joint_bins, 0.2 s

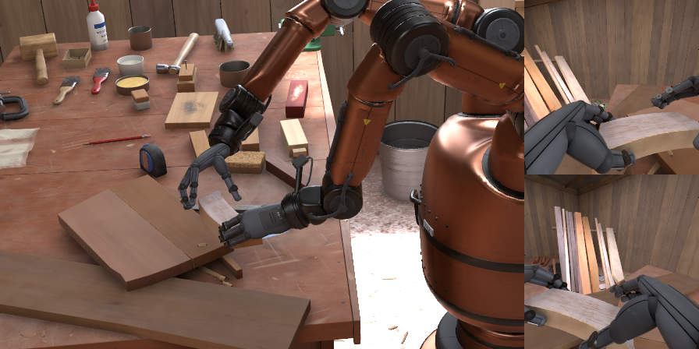R joints -4 68 9 73 73 27 -73, 609 124 163, -19 71 -68, 91 38 14, 80, tips 13 -8 104, 18 84 106, 3 86 105, -10 86 102. L joints 10 44 -11 120 -21 -51 48, 563 211 148, 52 -56 -64, -80 -58 -14, 44, tips 13 -9 105, 17 -67 105, 3 -65 105, -10 -64 102. Torso joints 238. Camera 462 1541 985, 3 -88 -48, -100 -1 -6

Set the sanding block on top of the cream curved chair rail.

124 119 114 123 112 141 149 252 128 128 128 128 128 128 128 128 128 128 128 128 127 130 129 125 129 129 128 92 128 128 128 128 128 128 128 128 128 128 128 128 128
